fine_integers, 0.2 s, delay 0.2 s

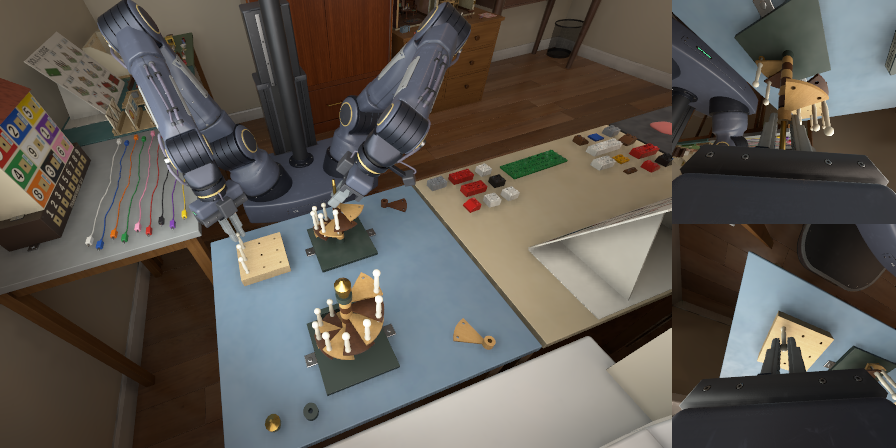R 350 -241 818, 15 9 -98, -50 87 0, 10. L 412 0 897, -31 -51 -80, 86 -52 0, 18. Base. Camera 919 -126 1363, -67 16 -72, 32 94 -9
35047,-24093,81793,-7661,28691,670,986,41187,-20,89699,23663,13342,-7959,1752,0,0,0

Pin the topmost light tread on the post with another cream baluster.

35051,-24095,81806,-7659,28682,668,0,41182,69,89257,23673,13355,-7939,0,2,-2,0
